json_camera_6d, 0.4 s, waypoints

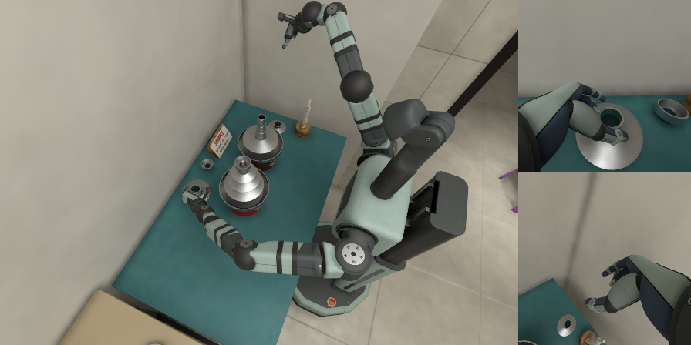R 99 -497 1031, -39 42 82, 14 -85 51, 32, tips 12 9 104, 13 70 105, 5 36 63, -8 34 56. L -285 72 1215, 9 -37 92, 99 13 -4, 45, tips 13 0 105, 13 -78 105, 5 -37 63, -8 -34 55. Base. Camera 1135, 2 -51 -86
{"right": {"position": [0.099, -0.497, 1.031], "rotation": [-0.912, -0.313, -0.267, 0.143, -0.850, 0.508], "gripper": 0.032, "thumb": [0.012, 0.009, 0.104], "index": [0.013, 0.070, 0.105], "middle": [0.005, 0.036, 0.063], "ring": [-0.008, 0.034, 0.056]}, "left": {"position": [-0.285, 0.072, 1.215], "rotation": [0.106, -0.919, -0.379, 0.991, 0.131, -0.041], "gripper": 0.045, "thumb": [0.013, 0.000, 0.105], "index": [0.013, -0.078, 0.105], "middle": [0.005, -0.037, 0.063], "ring": [-0.008, -0.034, 0.055]}, "base": [0.000, 0.000, 0.000]}

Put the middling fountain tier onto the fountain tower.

{"right": {"position": [0.099, -0.497, 1.031], "rotation": [-0.912, -0.313, -0.267, 0.143, -0.850, 0.507], "gripper": 0.031, "thumb": [0.012, 0.009, 0.104], "index": [0.012, 0.069, 0.105], "middle": [0.005, 0.036, 0.062], "ring": [-0.008, 0.034, 0.056]}, "left": {"position": [-0.286, 0.080, 1.230], "rotation": [0.106, -0.919, -0.379, 0.991, 0.130, -0.039], "gripper": 0.042, "thumb": [0.013, -0.001, 0.105], "index": [0.013, -0.075, 0.105], "middle": [0.006, -0.037, 0.063], "ring": [-0.008, -0.034, 0.056]}, "base": [0.000, 0.000, -0.001]}
